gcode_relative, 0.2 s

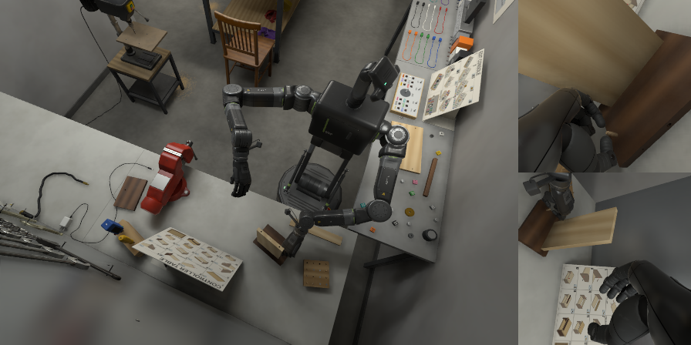R 539 -275 331, 50 -28 -82, 50 87 0, 44, tips 15 17 124, 21 76 125, 4 76 125, -13 77 121, -27 78 110. L 611 48 31, 20 23 -95, -94 31 -12, 5, tips 17 -32 106, 18 -61 107, 6 -44 72, -10 -41 65, -22 -40 58. Base. Camera 830 13 1380, -35 -21 -91, -50 87 -1

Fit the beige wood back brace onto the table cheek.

T1 G91 G1 X0.0 Y0.0 Z0.0 A0.0 B0.0 C0.0 S44.2
T2 G91 G1 X-14.0 Y6.1 Z16.0 A0.0 B0.0 C0.0 S5.7
T2 M100 (middle) 0.0 0.0 1.0
